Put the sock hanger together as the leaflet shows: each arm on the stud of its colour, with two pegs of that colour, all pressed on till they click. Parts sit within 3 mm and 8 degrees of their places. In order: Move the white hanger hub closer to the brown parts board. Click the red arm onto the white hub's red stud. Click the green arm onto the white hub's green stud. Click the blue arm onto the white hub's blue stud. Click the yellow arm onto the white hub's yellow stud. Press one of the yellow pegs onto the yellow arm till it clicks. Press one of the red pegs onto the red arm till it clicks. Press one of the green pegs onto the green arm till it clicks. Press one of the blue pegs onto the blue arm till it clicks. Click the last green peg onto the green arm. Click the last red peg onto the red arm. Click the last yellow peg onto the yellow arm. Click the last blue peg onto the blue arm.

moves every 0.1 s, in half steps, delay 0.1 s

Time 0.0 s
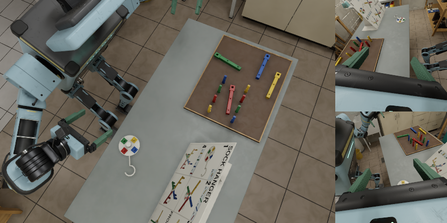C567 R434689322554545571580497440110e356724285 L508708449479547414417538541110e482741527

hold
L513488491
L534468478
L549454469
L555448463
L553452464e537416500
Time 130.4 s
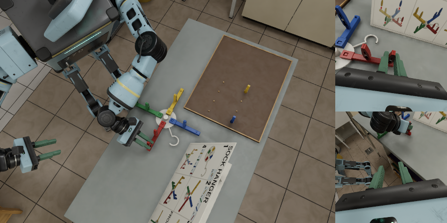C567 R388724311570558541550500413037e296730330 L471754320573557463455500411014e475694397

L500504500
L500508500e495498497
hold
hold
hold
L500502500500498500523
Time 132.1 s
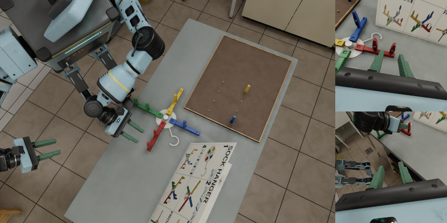C567 R388724311570558541550500413037e296730330 L460744328573557463455499411037e474688397

L529448575e545432542
L565466569e560440554
L588484562e573462562
L597494552
L602500547502500499500
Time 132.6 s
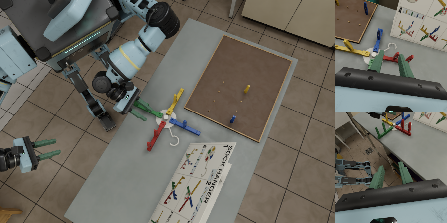C567 R388724311570558541550500413037e296730330 L476734348573557463455499411037e492673413

L602504542
L602506540
L602508540
L600510543
L601510545499500498500
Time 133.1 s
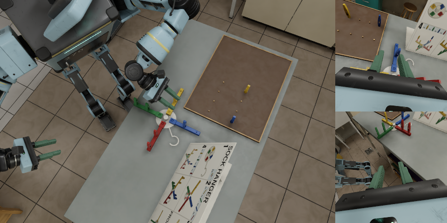C567 R388724311570558541550500413037e296730330 L504736360573558463455500411037e510675435

L599510545e543514587
L597510546e536508589
L596512549e529510589
L597512550e528524592
L597512550500502500500e525536595
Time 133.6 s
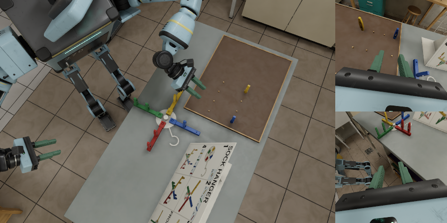C567 R388724311570558541550500413037e296730330 L527739372573557463455500411037e518677455

L597514550e517540591
L597518550e512548580
L597518546501500497500e506538570
L597522540e500522552
L594530530e500520532
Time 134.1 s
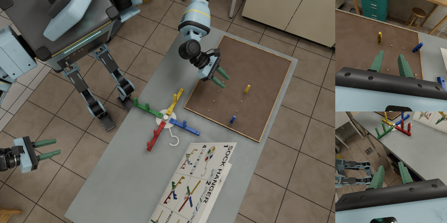C567 R388724311570558541550500413037e296730330 L554744386573558462454500411037e522688478

L580528514e501516510
L558530498
L533522491
hold
hold
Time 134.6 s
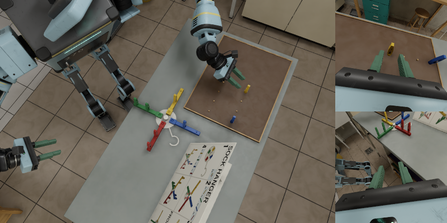C567 R388725311570559541550500413037e296730330 L570751388573558462454500411037e522692481

hold
L500500500
L509508495
L523518488
L530524484
